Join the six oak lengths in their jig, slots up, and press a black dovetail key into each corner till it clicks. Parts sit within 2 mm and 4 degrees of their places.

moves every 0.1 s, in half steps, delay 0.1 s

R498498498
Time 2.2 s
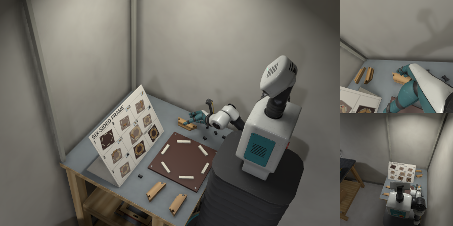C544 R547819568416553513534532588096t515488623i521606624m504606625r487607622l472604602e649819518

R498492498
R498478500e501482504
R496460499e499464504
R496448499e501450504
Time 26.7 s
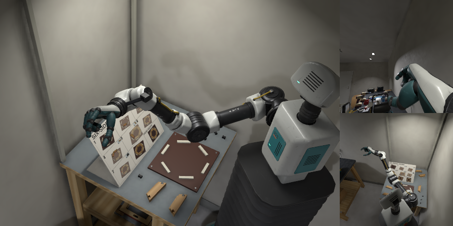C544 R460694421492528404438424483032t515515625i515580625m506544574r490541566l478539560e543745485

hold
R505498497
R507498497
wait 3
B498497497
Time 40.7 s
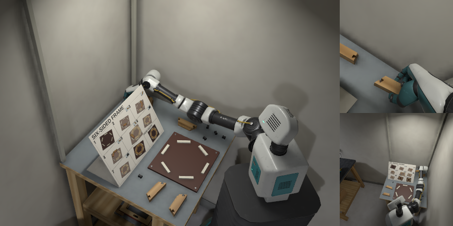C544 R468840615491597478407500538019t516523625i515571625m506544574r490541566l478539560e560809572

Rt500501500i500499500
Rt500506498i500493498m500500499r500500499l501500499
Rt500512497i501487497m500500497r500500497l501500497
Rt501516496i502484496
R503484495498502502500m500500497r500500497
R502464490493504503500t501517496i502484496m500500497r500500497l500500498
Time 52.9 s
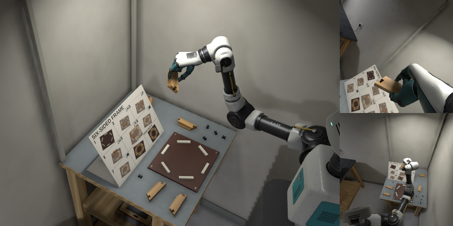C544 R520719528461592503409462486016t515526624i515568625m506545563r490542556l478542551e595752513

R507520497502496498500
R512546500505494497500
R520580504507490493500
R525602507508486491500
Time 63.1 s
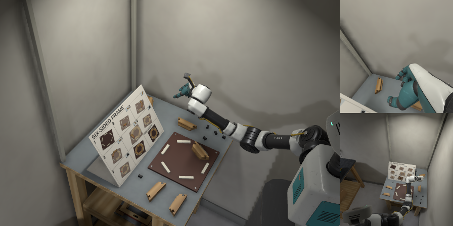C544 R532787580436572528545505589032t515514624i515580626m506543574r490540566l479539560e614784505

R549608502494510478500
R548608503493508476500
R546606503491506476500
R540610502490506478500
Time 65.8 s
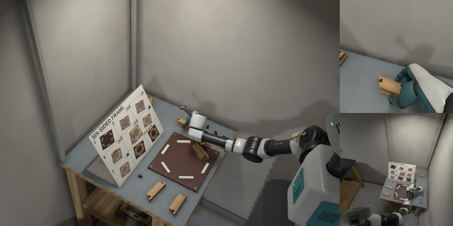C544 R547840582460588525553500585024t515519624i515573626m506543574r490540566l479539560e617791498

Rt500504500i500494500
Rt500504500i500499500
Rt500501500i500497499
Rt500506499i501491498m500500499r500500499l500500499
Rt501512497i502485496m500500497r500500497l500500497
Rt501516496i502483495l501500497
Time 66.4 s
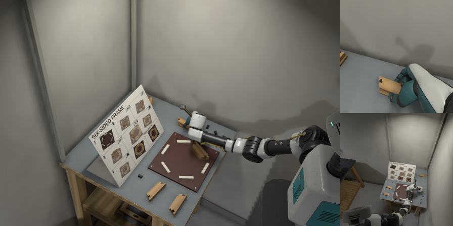C544 R547840582460588525553500585018t515523625i515568626m506543574r490540566l479539560e617791498

R500492498t501516496m500500497r500500497
R500472498t501517496m500500497r500500497l501501498
R501448496502498500500m500500497l500500498
R500422488504494501500m500500497r500500497l500500498
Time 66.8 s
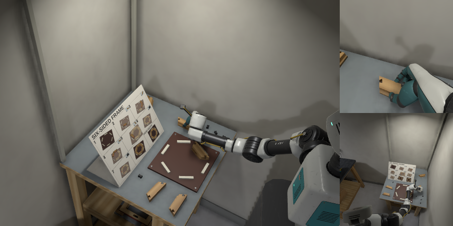C544 R547839582460588525553500585016t515524624i515566625m507544570r490540562l479539556e617791498

R498412477506490501500m500500497r500500497l500500498
R496416460509484504500
R493430444511480504500m500500497r500501498l500501498
R493446423511474506500
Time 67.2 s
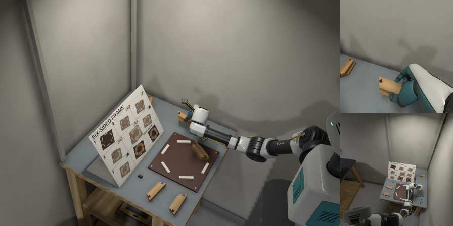C544 R546824578458587526548497588016t515524624i515566625m507544566r490540559l479540553e622793499

R493456411507470504500
R494470405504466501500m500501498r499501499l500501499
R496482407498464498500
R497502414493462496500
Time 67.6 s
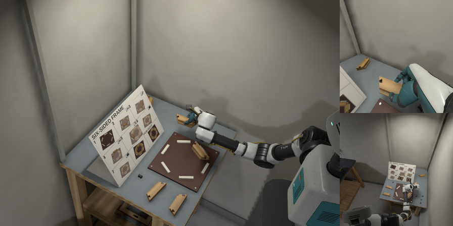C544 R545815563451584522530493595016t515524624i515566625m507544564r490541557l479541552e631799495

R497518424491464494500r500501499l500501499
R496542436489466492500
R496562448491470492500
R498564467493480495500
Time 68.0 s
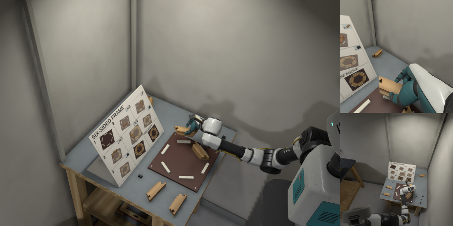C544 R544817549451587508510496599016t515524624i515566625m507545562r490542556l478542551e637802490

R501552484496490497500
R501528494
hold
R500498498
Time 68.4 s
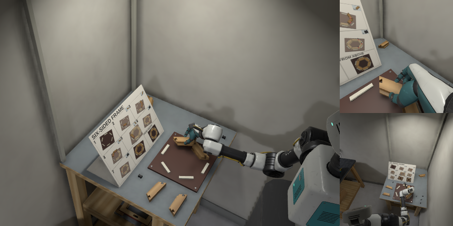C544 R544830543453588498497500600016t515524624i515566625m507545562r490542556l478542551e640804487

hold
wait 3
R498496500
hold
hold
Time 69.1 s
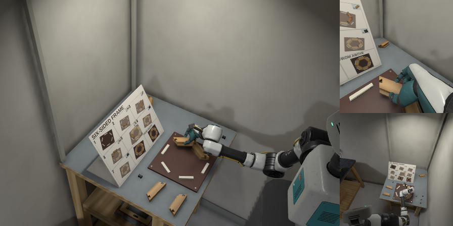C544 R544830543453588499498500600016t515524624i515566625m507545562r490542556l478542551e640804487

hold
R500502500500500502500
R501510504
R502518502
R500522500
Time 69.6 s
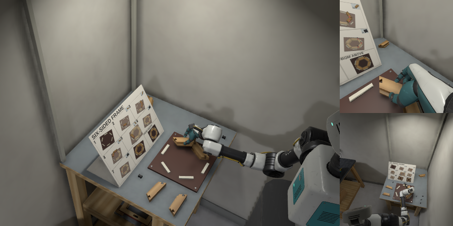C544 R543831543453588498498501600016t515524624i515566625m507545562r490542556l478542551e640804487

R501520496
R499514494
R501510496
R500508498
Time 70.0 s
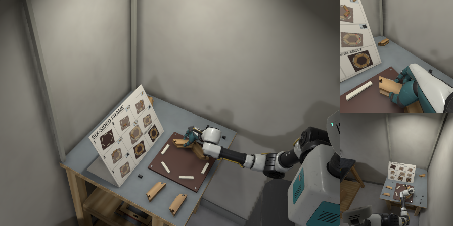C544 R543835543453588498497501600016t515524624i515566625m507545562r490542556l478542551e640804486

R500504500
R500502500
hold
hold
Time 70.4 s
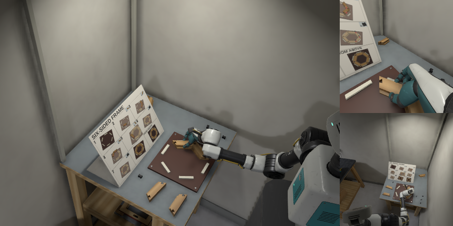C544 R543837543452588498497501600017t515524624i515566625m507545562r490542556l478542551e640804486

Rt501513497i502488497r500501500
Rt500504499i501496499
Rt500499500i500501500r500499500
Rt500497500i500503500r500499500
Rt500496500i500505500
Rt500490500i500512500m500499505r500500503l500498503
Ri500511500m500498507r500499504l501497505
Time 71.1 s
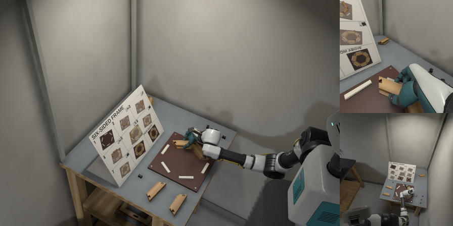C544 R543837544453588498498501600021t515521625i515568625m507545562r490542556l478542551e640804486

Rt500496500i500510500m500499509r500499507l500499503
Ri500503500l501499505
Rt500502500i500500501m500501504r500500504
R500492498i500498500r500500502l501499504
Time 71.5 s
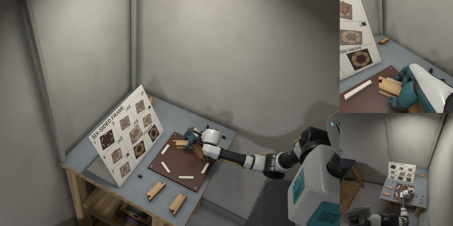C544 R543837544453588498498501600034t515513625i515581625m507543572r490540563l478540555e640804486

R498472498m500500502r500500502l500500502
R496446499502498502500
R492416500507496504500r500500501
R487398502513494507500
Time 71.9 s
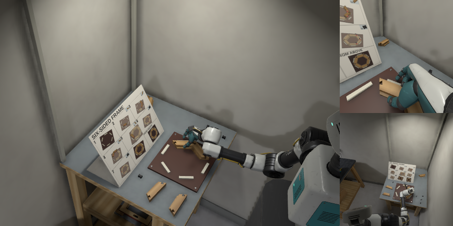C544 R543833544452588498497500600032t515514625i515579625m507543574r490540565l479539559e640804487

R480386500518492510500
R476386499520490510500
R471384500522488513500
R469384500524488513500
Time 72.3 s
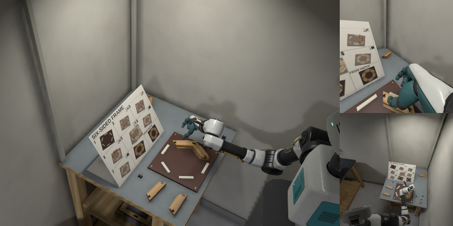C544 R540813545447585505493490599032t515514625i515579625m507543574r490540566l479539559e638802490

R469388500524490513500
R470388498522490513500
R467388500520488512500
R467388502520486512500
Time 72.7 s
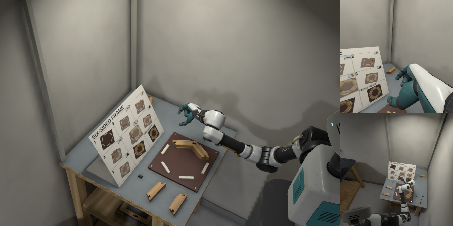C544 R533791545440579513487474596032t515514625i515579625m507543574r490540566l479539559e632800492

R469388502520484512500
R469388502518484512500
R469390502516484509500
R469388504516484509500
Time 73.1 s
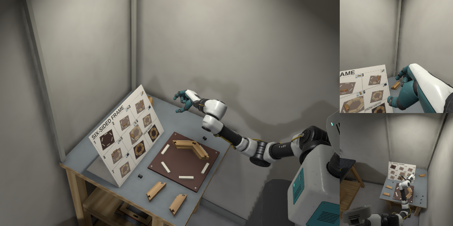C544 R527770546433572517480461590032t515514625i515579625m507543574r490540566l479539559e624795497

R471386504516482509500
R471386504514480511500
R473386505512480511500
R475388505512480511500
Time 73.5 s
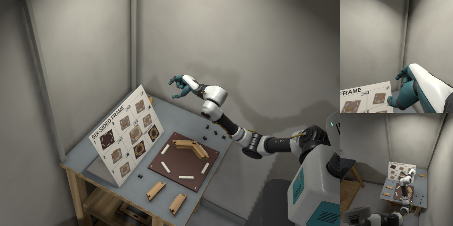C544 R521751548428567516474451583032t515514625i515579625m507543574r490540566l479539559e615787502

R481406502513484509500
R488434500509490506500
R494462499505494503500
hold
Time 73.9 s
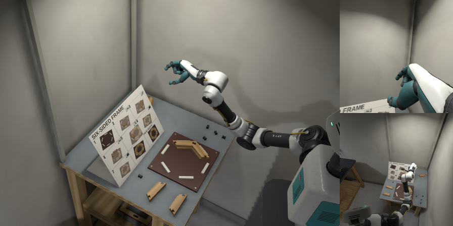C544 R516731549422561512467443575032t515514625i515579625m507543574r490540566l479539559e609779507

hold
hold
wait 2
R503496495
hold
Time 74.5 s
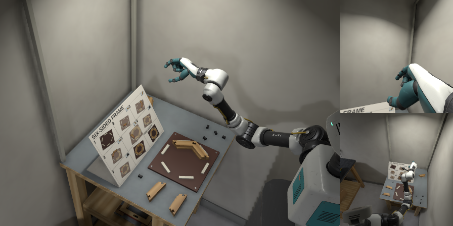C544 R515729549421561512466442574032t515514625i515579625m507543574r490540566l479539559e608778507

R503496495
hold
hold
B501497504
B504488514
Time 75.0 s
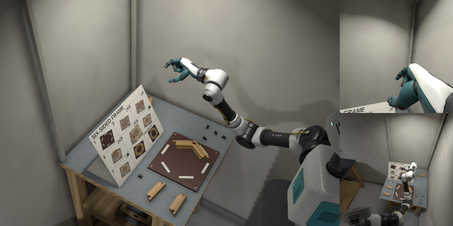C544 R515729549421561512466442574032t515514625i515579625m507543574r490540566l479539559e608778507

B509476529
B514463544
B519453555
R494504511498500500500 B522447563
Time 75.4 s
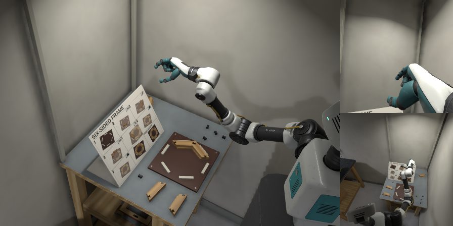C544 R502728546421561504459442570032t515514625i515579625m507543574r490540566l479539559e600778514

B523445567
B522446566
B520450560
B517458551
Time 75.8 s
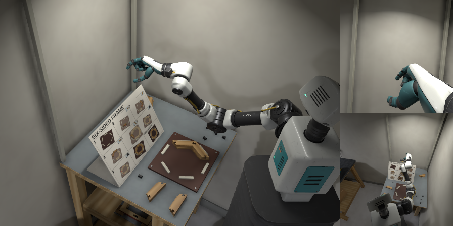C544 R476730545421561490448443563032t515514625i515579625m507543574r490540566l479539559e577778528

B512469538
B507481523
hold
hold
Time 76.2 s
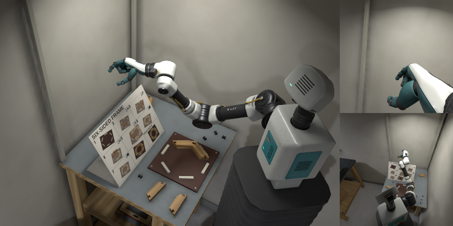C544 R458730538423561481441443557032t515514625i515579625m507543574r490540566l479539559e561778533

hold
hold
hold
hold
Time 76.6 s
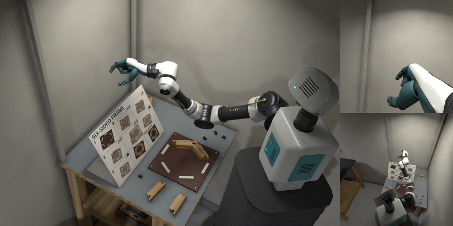C544 R460729537423561482441442556032t515514625i515579625m507543574r490540566l479539559e561778533

hold
hold
hold
hold
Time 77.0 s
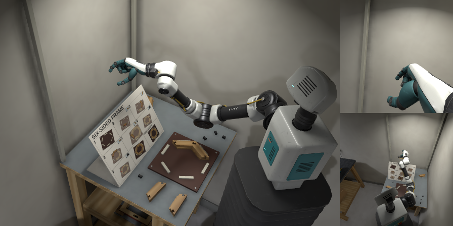C544 R459730538423561481441442557032t515514625i515579625m507543574r490540566l479539559e561778534

hold
R500510520507502497500
R497524544513506494500
R496542573520508492500
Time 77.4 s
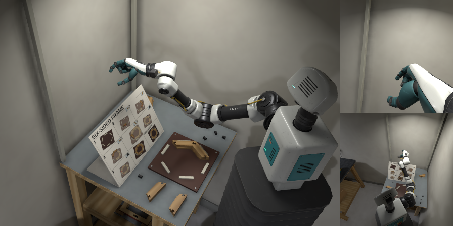C544 R459731540423562484441442555032t515514625i515579625m507543574r490540566l479539559e561778535

R495552587524510491500
R497558597529508487500
R499558600529508485500
R500556600527506485500
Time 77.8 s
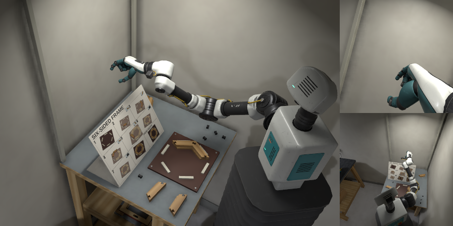C544 R458742558428569499439437549032t515514625i515579625m507543574r490540566l479539559e568777545

R500558600527506487500
R500558600527504487500
R500556602527502487500
R502554604525500487500
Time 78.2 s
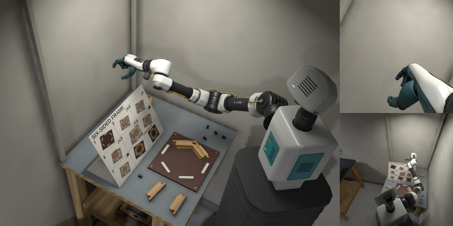C544 R458754579435575514434436539032t515514625i515579625m507543574r490540566l479539559e574774554

R504554605523500486500
R512556602522498484500
R521558600520498482500
R535560591515498474500
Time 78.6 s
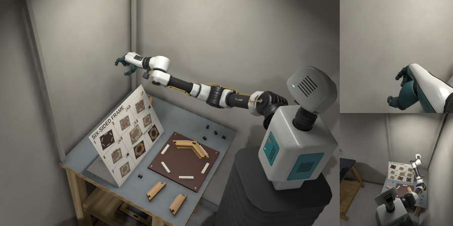C544 R458764597442578524428437530032t515514625i515579625m507543574r490540566l479539559e577771560

R548564579509496467500
R557570560503494462500
R563576543502492460500
R564584527500490459500
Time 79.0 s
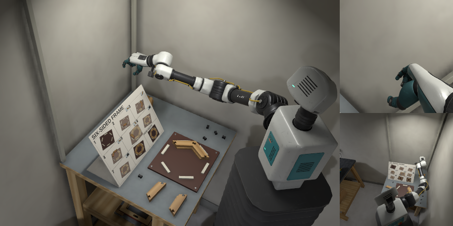C544 R468780615460587528415454523032t515514625i515579625m507543574r490540566l479539559e581766565

R564592519500490459500
R559598512499490463500
R557604509499490465500
R556606507500490469500
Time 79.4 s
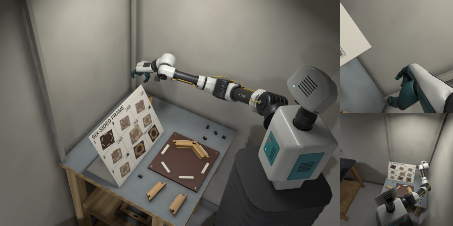C544 R481799619482595525404477517032t515514625i515579625m507543574r490540566l479539559e585765568

R552606504499492473500
R551610500499492475500
R545608499500494480500
R531588496501496486500
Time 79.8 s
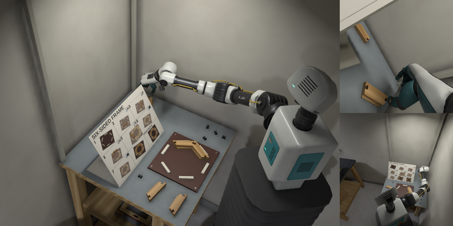C544 R491821620498597524401495511032t515514625i515579625m507543574r490540566l479539559e585769566

R520564494500498492500
R509532494
hold
hold
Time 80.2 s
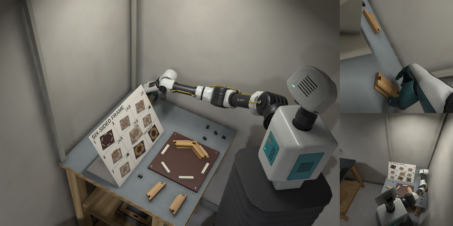C544 R494833620502597524400500510032t515514625i515579625m507543574r490540566l479539559e583773562

hold
hold
hold
R502492498
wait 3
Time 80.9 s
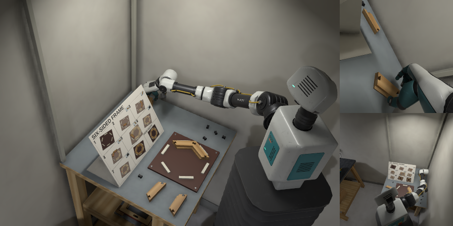C544 R494832620502597524401500510032t515514625i515579625m507543574r490540566l479539559e583773562

R501508496502498500500
R499520494
R499530494500498500500
R499526494500498500500
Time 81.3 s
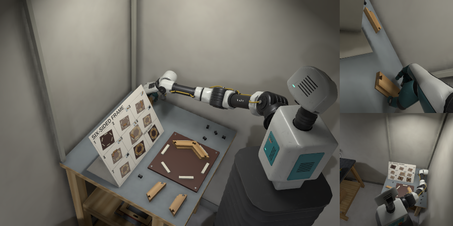C544 R494834620502597524400500509032t515514625i515579625m507543574r490540566l479539559e581773561

R503520496
R503512496
R503504496
hold
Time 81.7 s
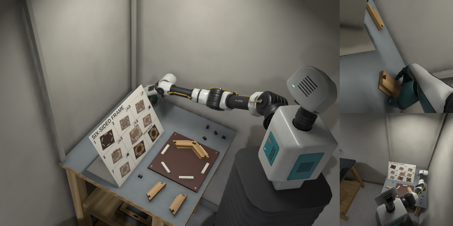C544 R493840620502597524400500508032t515514625i515579625m507543574r490540566l479539559e577773558

hold
hold
hold
R505494495
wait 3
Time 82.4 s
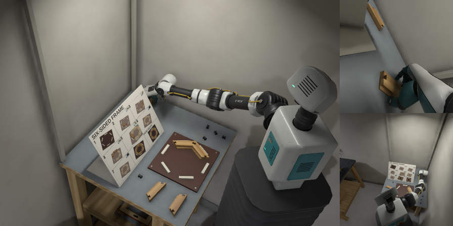C544 R493840619502597524400500508032t515514625i515579625m507543574r490540566l479539559e577773558

Rt500505500i500495500
hold
Rt500505500i500495500
Rt500504500i500495500
Rt500504500i500495500
